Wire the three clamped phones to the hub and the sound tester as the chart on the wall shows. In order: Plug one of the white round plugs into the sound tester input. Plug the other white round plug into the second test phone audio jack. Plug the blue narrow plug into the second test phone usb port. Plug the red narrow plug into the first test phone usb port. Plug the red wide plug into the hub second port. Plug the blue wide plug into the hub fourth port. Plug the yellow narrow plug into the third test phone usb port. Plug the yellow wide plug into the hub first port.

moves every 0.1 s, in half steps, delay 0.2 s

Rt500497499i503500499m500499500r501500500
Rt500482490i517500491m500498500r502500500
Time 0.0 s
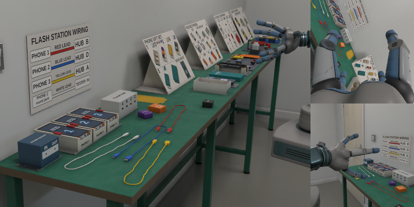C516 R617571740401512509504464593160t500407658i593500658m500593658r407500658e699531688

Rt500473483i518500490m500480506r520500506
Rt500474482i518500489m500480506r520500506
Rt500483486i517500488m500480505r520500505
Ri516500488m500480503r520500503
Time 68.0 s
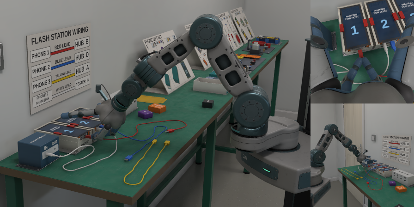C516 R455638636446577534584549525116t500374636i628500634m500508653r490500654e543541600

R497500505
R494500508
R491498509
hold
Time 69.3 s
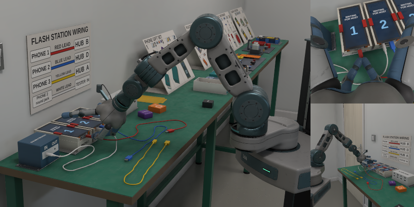C516 R455638637445576534584549525116t500374636i628500634m500508653r490500654e543541601

hold
R489498508
R484496510
R481494511
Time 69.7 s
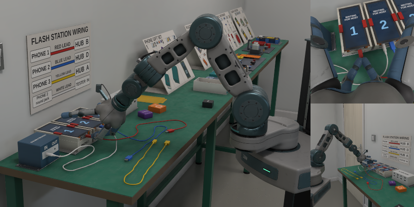C516 R455638637446577534584549525116t500374636i628500634m500508653r490500654e543541601

R477494513
hold
hold
R488496510
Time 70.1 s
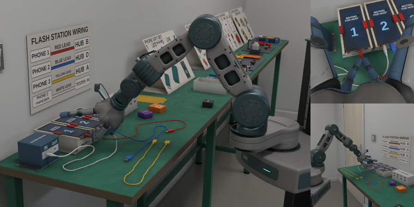C516 R454638638446577534584548525116t500374636i628500634m500508653r490500654e542542602

R492498507
R497498505
R503500504
R503500504
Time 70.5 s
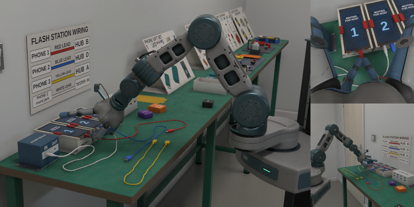C516 R454638638446577534584548525116t500374636i628500634m500508653r490500654e542542602

hold
hold
Rm500508500r492500500
hold
Rr492500500
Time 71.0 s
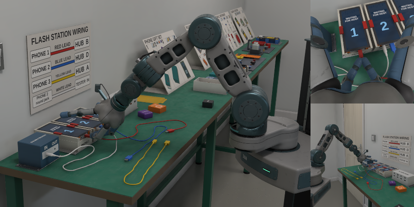C516 R454638638445576534583549525116t500374636i628500634m500508653r489500654e543541601

Rm500510501r492500499
Rm500505501r493500499
Rm500502502r498500501
Rm500499503r503500502
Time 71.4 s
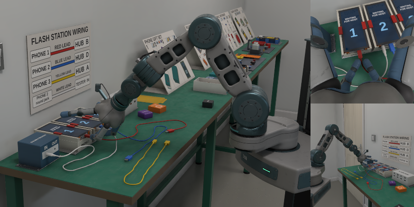C516 R454638638445576535584549525125t500374636i628500634m500518653r480500653e543541601

Rm500498502r507500501
Rm500499502r505500501
Rr502500502
Rr499500503
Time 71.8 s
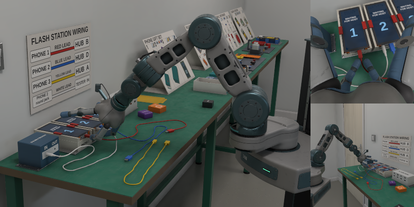C516 R454638638445576535584549525125t500374636i628500634m500518656r482500654e543541601

Rr501500502
Rr501500502
R504494500r501500502
R512484499500498500500r499500502
R526470502500494500500r498500501
